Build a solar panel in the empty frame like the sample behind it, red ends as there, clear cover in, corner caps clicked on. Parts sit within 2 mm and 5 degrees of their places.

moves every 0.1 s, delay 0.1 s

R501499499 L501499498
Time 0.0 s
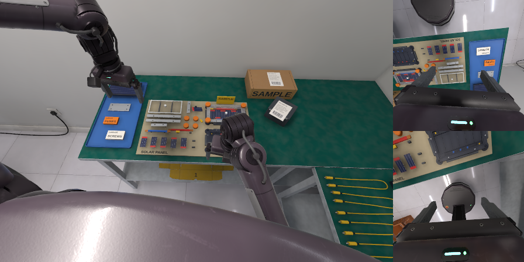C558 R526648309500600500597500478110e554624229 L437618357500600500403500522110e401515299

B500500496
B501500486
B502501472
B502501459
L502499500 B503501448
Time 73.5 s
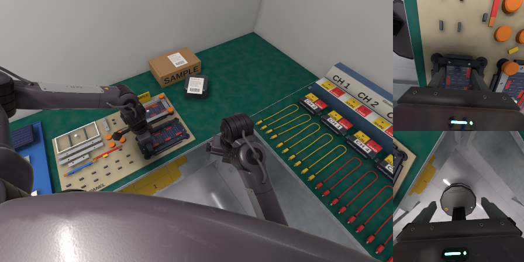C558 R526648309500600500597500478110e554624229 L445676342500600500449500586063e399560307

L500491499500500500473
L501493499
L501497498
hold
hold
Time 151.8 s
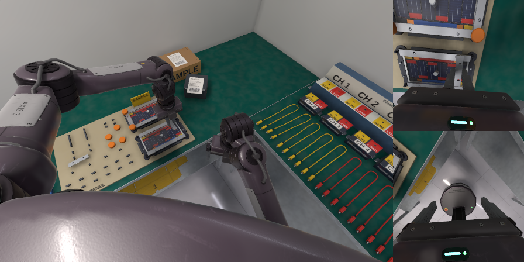C558 R526648309500600500597500478110e554624229 L474667364499600501586500551016e422567318

L520501498
L509502498
L502504499
L500504499
hold
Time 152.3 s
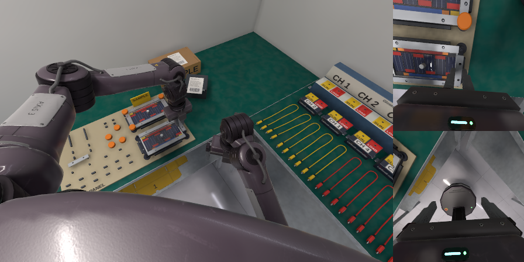C558 R526648309500600500597500478110e554624229 L481669364499600501586500551016e430569320

hold
hold
hold
hold
L500499499
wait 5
L500504498
L501509498
L501509498
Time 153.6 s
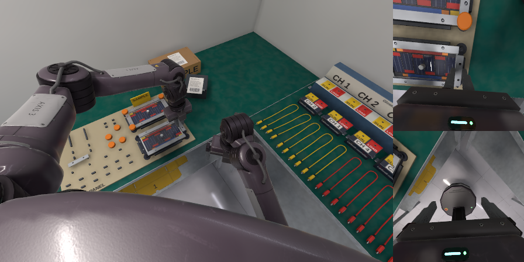C558 R526648309500600500597500478110e554624229 L481670364500600501586500551016e430570320

L501507499500500499500
L501505499
L500503498500500500500
L500501498
hold
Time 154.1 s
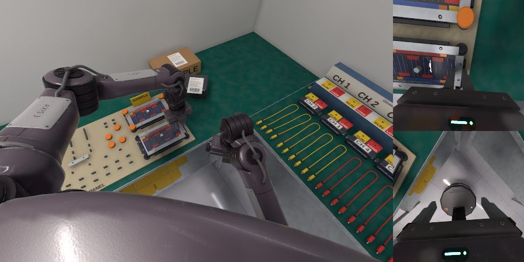C558 R526648309500600500597500478110e554624229 L481674363500600500586500551016e431572320

hold
L501501499500500500510
L501501499500500500508
hold
L500500499
hold
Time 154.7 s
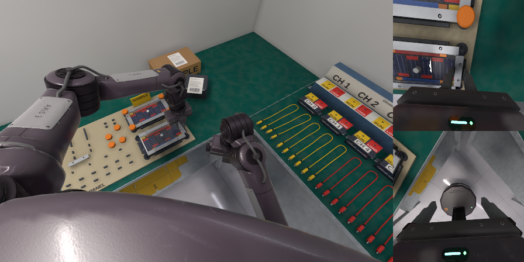C558 R526648309500600500597500478110e554624229 L481675363500600500586500551024e431572320

L500498499500500500500
hold
hold
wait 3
L500495498
L499489498
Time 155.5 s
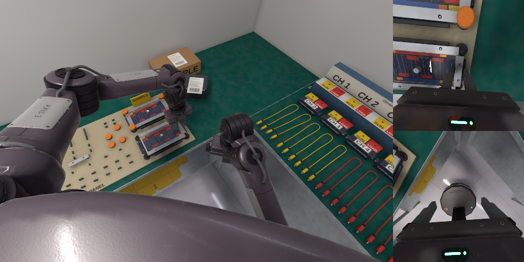C558 R526648309500600500597500478110e554624229 L481674363500600500586500551024e431572320

L493479496500503500500
L484474492500507500500e479483499
L471482487500512500500
L458494482500517500500
L449499478500521500500
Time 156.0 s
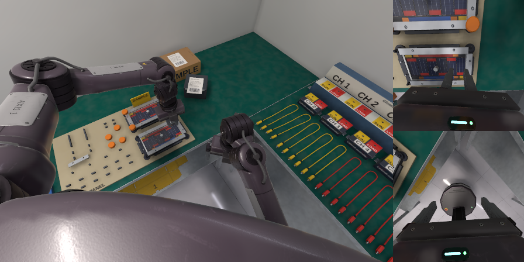C558 R526648309500600500597500478110e554624229 L471665360500600500592500538024e420566318

L444499476500523500500
L442500475500524500500
L442500476500524500500
L442499476500524501500
L442499476500524501500
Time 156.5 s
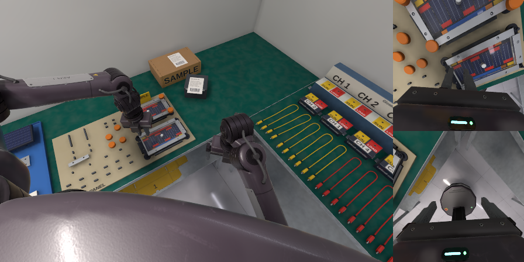C558 R526648309500600500597500478110e554624229 L440666347500600500600500494024e395560304

L442499476500525500500
L442499475500525500500
L442499475500524500500
L442500475499524500500
L442499476500525500500
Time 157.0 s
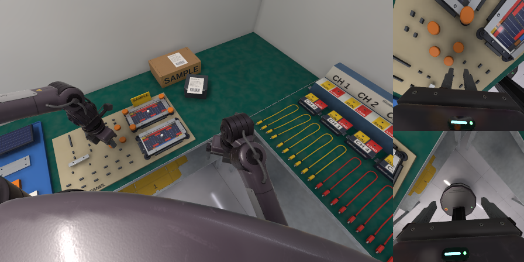C558 R526648310500600500597500478110e554624229 L407666334500600500586500450024e379555282

L443499477500524501500
L448499478500522501500
L455499480500520500500
L467499486500514500500
L480499491500509500500
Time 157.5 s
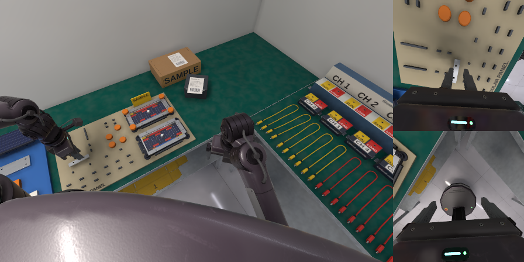C558 R526648310500600500597500478110e555624229 L378666323500600500559500419024e373551265

L492501496
L498502499
hold
L501500499
hold
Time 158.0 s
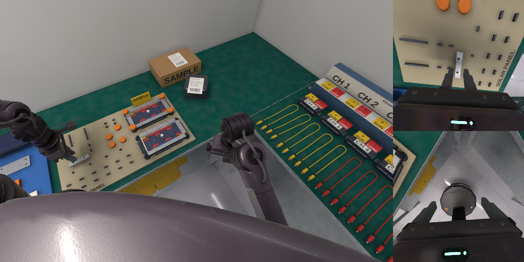C558 R526648310500600500597500478110e554624229 L374667322500600500555500416024e372550264

hold
hold
hold
L502499499
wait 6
L501509499
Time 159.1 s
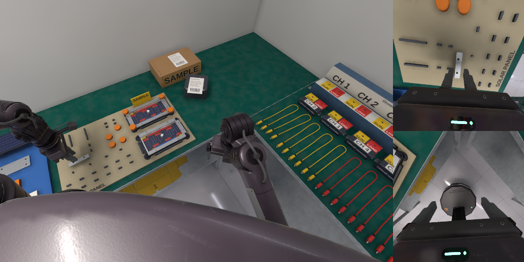C558 R526648310500600500597500478110e554624229 L374667322500600500555500416024e373550264

L501518499
L501518499500501501500
L501513500
L501508499
L501504499
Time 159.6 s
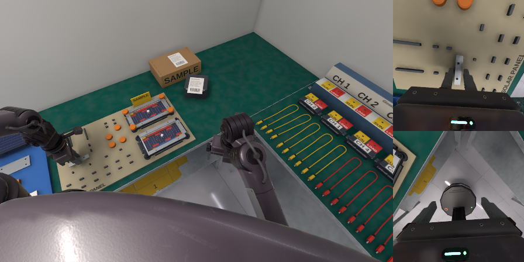C558 R526648310500600500597500478110e554624229 L375675322500600500554500416024e374552268

hold
L500500499
L500499499501500500486
hold
L501499498
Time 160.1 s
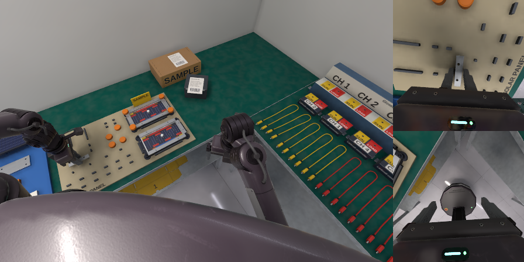C558 R526648310500600500597500478110e554624229 L374676322500600501554501416024e374553269

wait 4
L501499499500500500493
hold
hold
L501494499
L502489499500499500500
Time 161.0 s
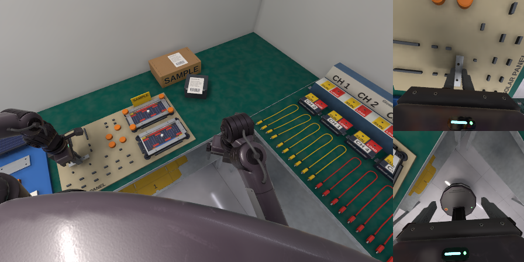C558 R526648310500600500597500478110e554624229 L374676322500600501554501416016e374553269

L507483501500495500500
L516479503500489500500
L529485507500481500500
L541495510500473500500
L550499513500467500500
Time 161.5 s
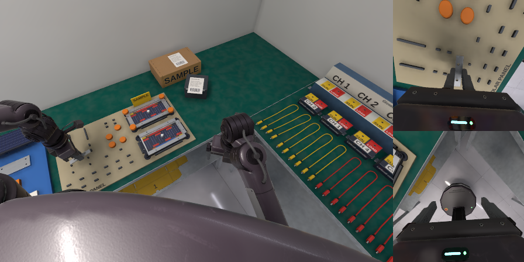C558 R526648310500600500597500478110e555624230 L382668324500600500568500427016e373551267

L556499514500463500500
L558498514500462500500
L558498513500462500500
L558498514500461500500
L557498514500461500500e521511537
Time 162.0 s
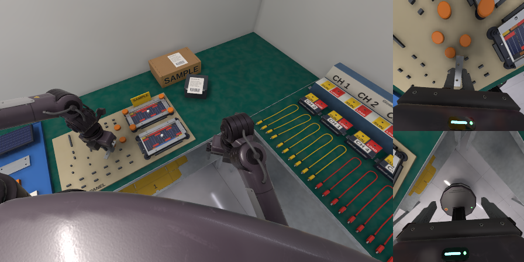C558 R526648310500600500597500478110e554624229 L412668332500600500599500486016e378556281

L552498512500465500500e523510535
L545498510500470500500e522508530
L532499508500477500500e518507522
L520501504500485500500e512507513
L509503501500493500500
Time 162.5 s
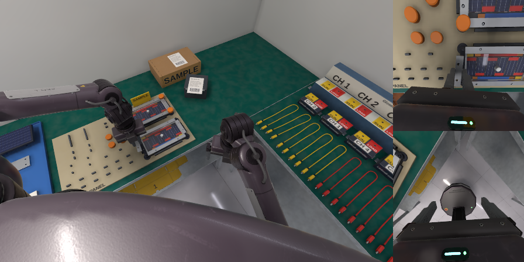C558 R526648309500600500597500478110e554624229 L437668338499600500589501545016e389561297

L503505499
L501503499
L500502499
hold
L501499499
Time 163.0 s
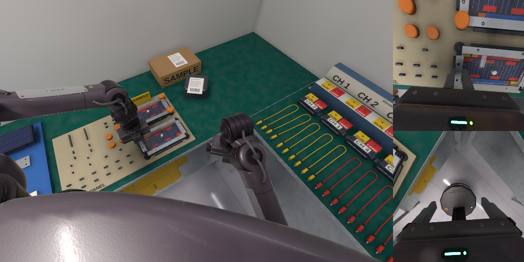C558 R526648309500600500597500478110e554624229 L440670339499600499586501551016e391563299

hold
hold
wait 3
L500504499
L500508499
L501508499
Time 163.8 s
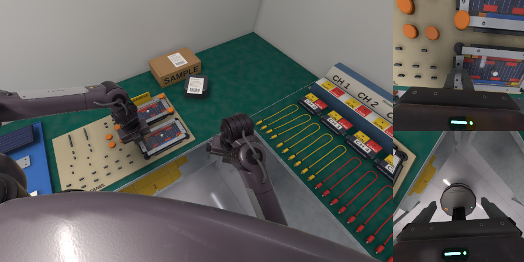C558 R526648310500600500597500478110e554624229 L440672339499600499586501551016e391563299

L501506499501499500500
L500504499
L500503499
L500502499
hold
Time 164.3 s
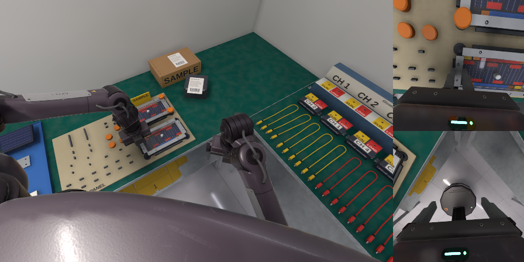C558 R526648310500600500597500478110e554624229 L440675339500600500586500551016e392565300

hold
L501501499500500500510
L501501499500500500508
hold
hold
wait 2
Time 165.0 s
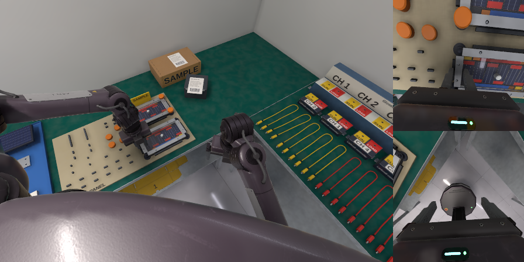C558 R526648310500600500597500478110e554624229 L440675339500600500586501551024e392565300

hold
hold
L501494498
L499489499500501500513
L494481501500504500500
L486476504500508500500
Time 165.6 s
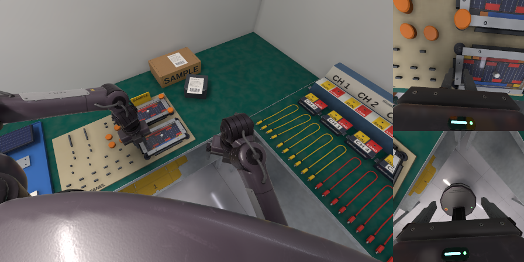C558 R526648309500600500597500478110e554624229 L439672339500600500587501550024e391564299

L475483508500515500500
L464495511500521500500
L460500513500524500500
L461499513500523500500
L471498509501518500500
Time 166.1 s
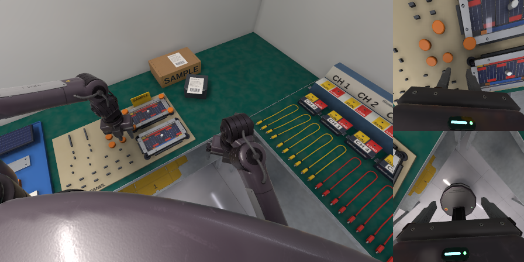C558 R526648310500600500597500478110e554624229 L422667345500600500598500517037e386559294

L482499505501511500500
L492501502500505500500
L498502500
L501502499
hold
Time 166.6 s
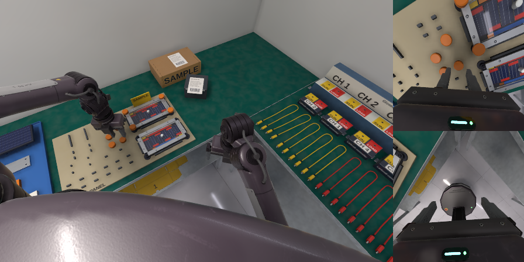C558 R526648310500600500597500478110e554624229 L415668348500600500600500503037e385559292

hold
hold
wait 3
L501509499500501501500
L501518499
L501518499500501500500
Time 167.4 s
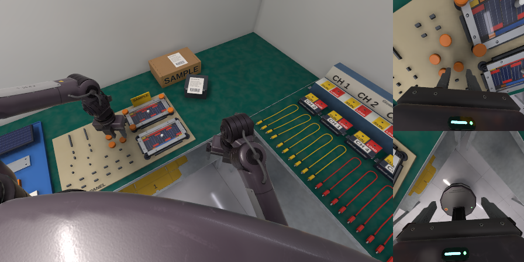C558 R526648310500600500597500478110e554624229 L415671348499600500600501502037e385559293

L501514499e506504507
L501509498e505503506
L500505499e503502503
hold
hold
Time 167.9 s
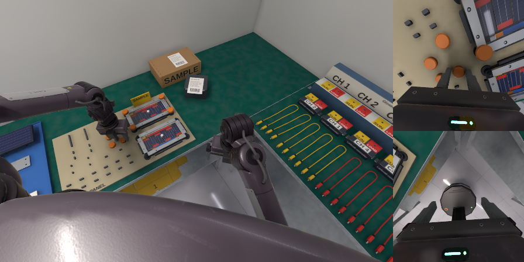C558 R526648309500600500597500478110e554624229 L415677348500600500600500502037e388562295

L501499498500500500486
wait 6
L501499499500500500493
hold
L501499499500500500504
hold
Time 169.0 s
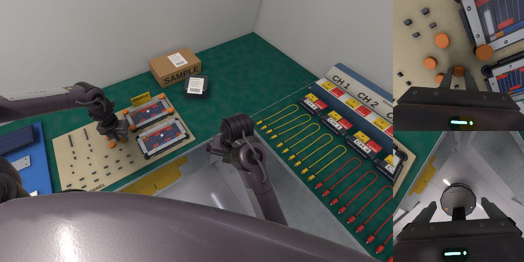C558 R526648310500600500597500478110e554624229 L415677348500600500600500502029e388562295

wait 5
L501494499
L502488499501501500500
L508476500501504500500
L516467501500509500500
L529477503499518501500
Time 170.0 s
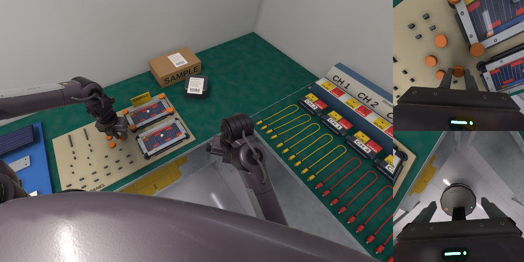C558 R526648309500600500597500478110e554624229 L417670348500600501600500497029e386560294

L539492504499524501500
L534499503500520500500
L522500502500512500500
L510502500500506500500
L503504498
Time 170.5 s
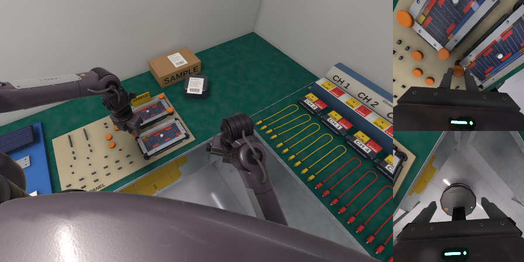C558 R526648309500600500597500478110e554624229 L432666350499600500594500465029e391560300

L500503498
L500501499
hold
hold
hold
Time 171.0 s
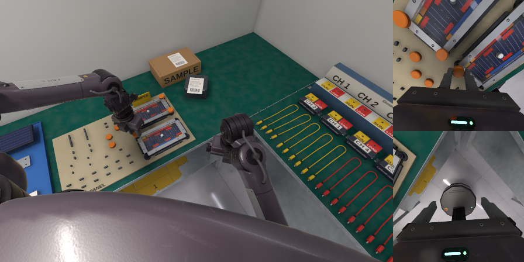C558 R526648309500600500597500478110e554624229 L433668350500600500594500465029e392560301

hold
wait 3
L501503499
L501508499
L501508499
L501505499
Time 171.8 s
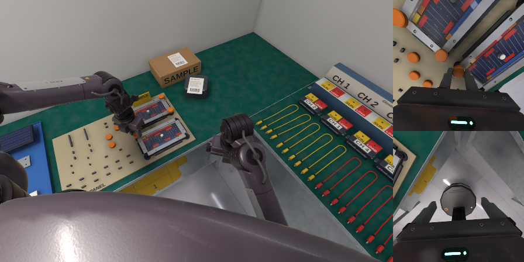C558 R526648309500600500597500478110e554624229 L433670350499600500594500465029e393561301

L500503499
L500502499
L501501499
hold
hold
L501501499500500500510
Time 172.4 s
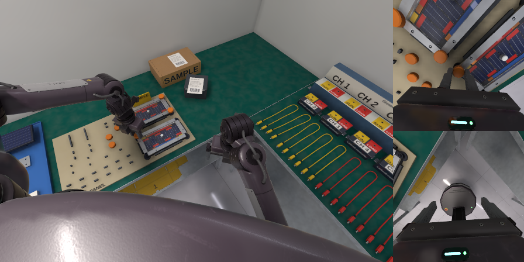C558 R526648310500600500597500478110e554624229 L433672350500600500594500465029e393562302

L500501499500500500505
hold
hold
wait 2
L501497498
L501491498
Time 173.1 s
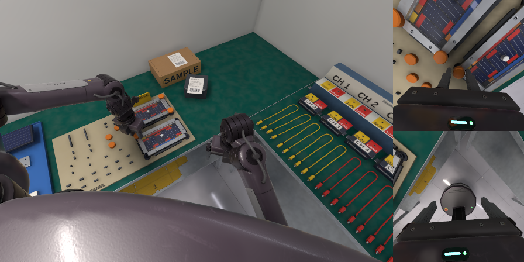C558 R526648309500600500597500478110e554624229 L433673350500600500594500465034e394562302

L501486499
L501490499e499494500
L500496499e501496502
hold
hold
